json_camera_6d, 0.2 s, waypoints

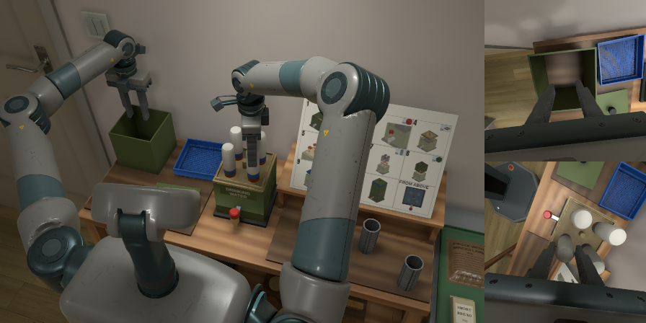R 28 -16 1289, 4 69 72, 0 -72 69, 44. L -338 -153 1519, 5 69 72, 95 18 -23, 46. Base. Camera 1175, -4 -69 -72
{"right": {"position": [0.028, -0.016, 1.289], "rotation": [-0.999, 0.023, 0.028, 0.003, -0.722, 0.692], "gripper": 0.044}, "left": {"position": [-0.338, -0.153, 1.519], "rotation": [0.293, -0.700, 0.651, 0.955, 0.181, -0.235], "gripper": 0.046}, "base": [0.000, 0.000, 0.000]}

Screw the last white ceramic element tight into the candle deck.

{"right": {"position": [0.028, -0.017, 1.289], "rotation": [-0.804, 0.446, -0.394, -0.594, -0.562, 0.575], "gripper": 0.044}, "left": {"position": [-0.337, -0.153, 1.519], "rotation": [0.293, -0.700, 0.651, 0.955, 0.182, -0.235], "gripper": 0.046}, "base": [0.000, 0.000, 0.000]}
